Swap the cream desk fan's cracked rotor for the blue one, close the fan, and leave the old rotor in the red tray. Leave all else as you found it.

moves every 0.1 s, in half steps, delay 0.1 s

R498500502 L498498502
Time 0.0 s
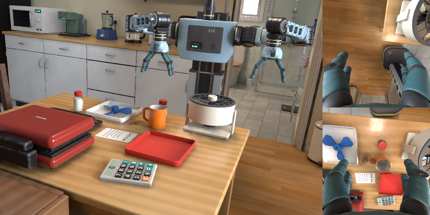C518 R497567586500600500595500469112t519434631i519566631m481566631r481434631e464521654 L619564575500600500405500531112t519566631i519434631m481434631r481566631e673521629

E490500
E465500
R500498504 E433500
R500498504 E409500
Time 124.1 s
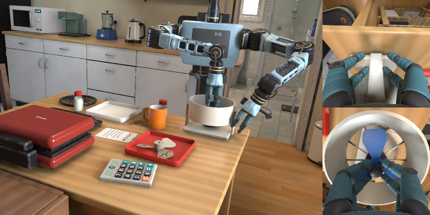C518 R559595566500600500484500599021t519481631i519518631m481519631r481482631e494532606 L587616554459590517462500407045t518531631i519469631m481478631r481521630e661538595

R497498503500390500500e504500499
R497498503500438500500
hold
hold
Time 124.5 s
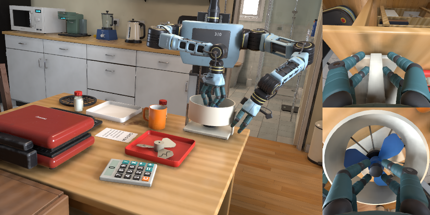C518 R559595566499600500432500573021t519481631i519518631m481519631r481482631e494532606 L587616554459590517462500407045t518531631i519469631m481478631r481521630e661538595

hold
hold
Rt500505500i500495500m500495500r500505500
R499498503500502500500
R499498503500504500500t500505500i500495500m500495500r500505500
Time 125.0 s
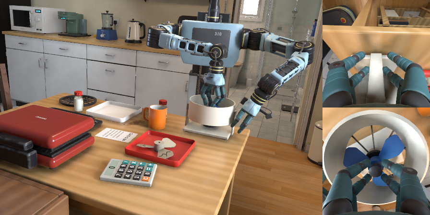C518 R559595566499600500431500572016t519484631i519516631m481517631r481484631e494532606 L587616554459590517462500407045t518531631i519469631m481478631r481521630e661538595

Rt500505500i500495500m500495500r500505500
R498500501499508498500t500505500i500495500m500495500r500506500
R499500503499516498500t500505500i500495500m500495500r500501500
R499500503500538500500t500505500i500499500m500495500
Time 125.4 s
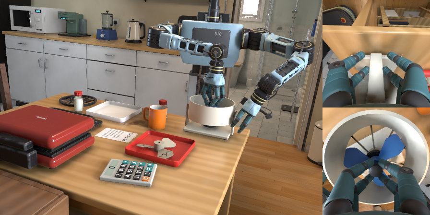C518 R559595566500600500433500574006t519489631i519511631m481512631r481488632e494532606 L587616554459590517462500407045t518531631i519469631m481478631r481521630e661538595

R499500503500564500500t500501500i500501500m500494500
R499498503500600500500t500502499i500498499m500497499r500503499e506496498
R499498503500628500500t500506497i500490496m500492496r500510496
R499498503498646501500t500510496i500485494m500486493r500515494
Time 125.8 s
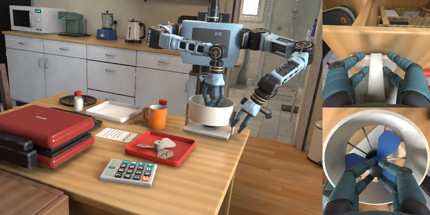C518 R559595566500600500466500594004t519491632i519511631m481510632r481488631e494532606 L587616554459590517462500407045t518531631i519469631m481478631r481521630e661538595

R499498503498654501500t500511494i500483492m500483491r500517492
R499498503498658501500i500485493e504498499
R496496501500658500500t499509496
R496496501499658498500r500515493
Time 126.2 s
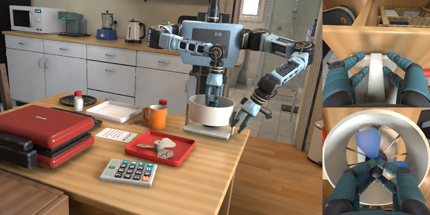C518 R559595566499600500549500587000t519494630i519507630m481507630r481492630e494532606 L587616554459590517462500407045t518531631i519469631m481478631r481521630e661538595

R496496501499658498500
R497496503500658500500e504498499
R497496503500658500500
R497496503500658500500
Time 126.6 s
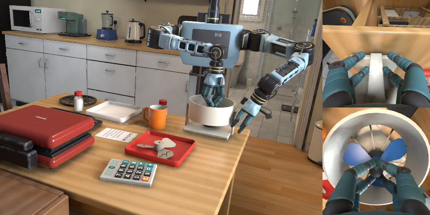C518 R559595566500600500598500518000t519494630i519507630m481507630r481492630e494532606 L587616554459590517462500407045t518531631i519469631m481478631r481521630e661538595

R497496503498658501500
R497496503498658501500e504498499
R499496503498658501500
R499496503499658498500
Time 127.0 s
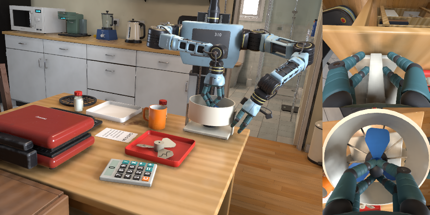C518 R559595566499600500576501435000t519494630i519507630m481507630r481492630e494532606 L587616554459590517462500407045t518531631i519469631m481478631r481521630e661538595

R497496503499658498500
R497496503499658498500e498498501
R497496503498658501500
R499496503498658501500
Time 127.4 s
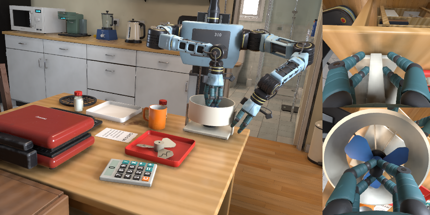C518 R559595566500600500498500400000t519494630i519507630m481507630r481492630e494533606 L587616554459590517462500407045t518531631i519469631m481478631r481521630e661538595

R499496503498658501500
R497496503500658500500e504502499
R497496503500658500500
R497496503500658500500e500492500
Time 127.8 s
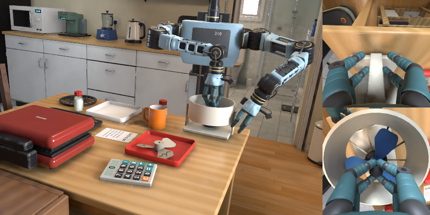C518 R559595566500600500422500438000t519494630i519507630m481507630r481492630e494533606 L587616554459590517462500407045t518531631i519469631m481478631r481521630e661538595

R499494503498650501500
R499494503498608501500
R499494503500562500500
hold
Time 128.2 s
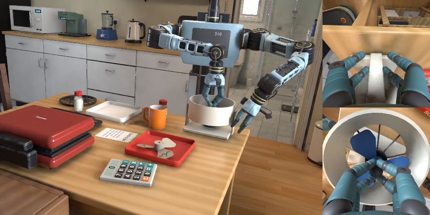C518 R559595566500600500400500508000t519494630i519507630m481507630r481492630e494533606 L587616554459590517462500407045t518531631i519469631m481478631r481521630e661538595

Rt499506498i500490496m500490496r500509496
hold
hold
R499496503500498500500t499504498i500492496m500491496r500508497
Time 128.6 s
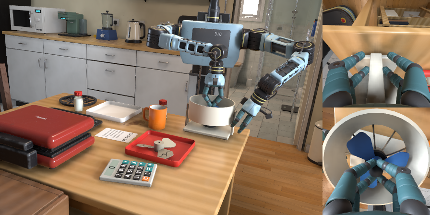C518 R559595566500600500401500515000t519494631i519508631m481507631r481492630e494533606 L587616554459590517462500407045t518531631i519469631m481478631r481521630e661538595

Rt499498499i500499498m500499498r500501498
R497496503500494500500t499490500i500508500m500508500r500493500
R497496503500488500500t499488501i500511501m500511500r500490501
R499496503500472500500t499489501i500511501m500511500r500490501
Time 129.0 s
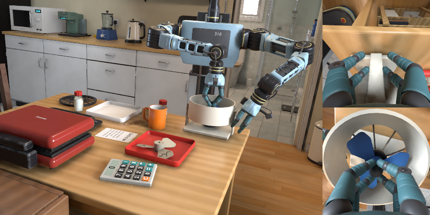C518 R559595566500600500401500512007t519488630i519511630m481511631r481488630e494532606 L587616554459590517462500407045t518531631i519469631m481478631r481521630e661538595

R499498503500448500500m500507500r500493500
R499500503500410500500t500499500i500502500m500502500r500497500
R497500503500378500500r500501500e504502499
R497500503500356500500r500501500
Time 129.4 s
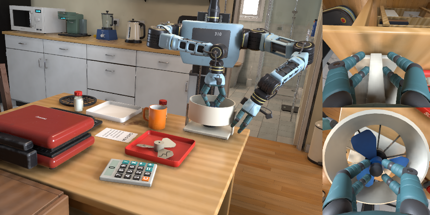C518 R559595566500600500402500479022t518481631i519519631m481519631r481480631e494533606 L587616554459590517462500407045t518531631i519469631m481478631r481521630e661538595

R497498503500346500500
R499498503500340500500e504496499
R499498503500340500500
R499498503500340500500
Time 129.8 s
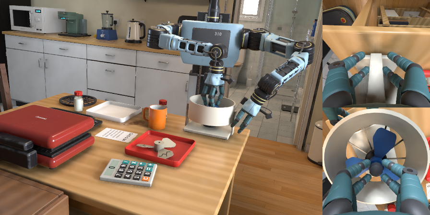C518 R559595566499600500451500413022t518481631i519519631m481519631r481481631e494533606 L587616554459590517462500407045t518531631i519469631m481478631r481521630e661538595

R498498501502340499500
R498498501502340499500e504496499
R498500501502340499500
R499498503500340500500
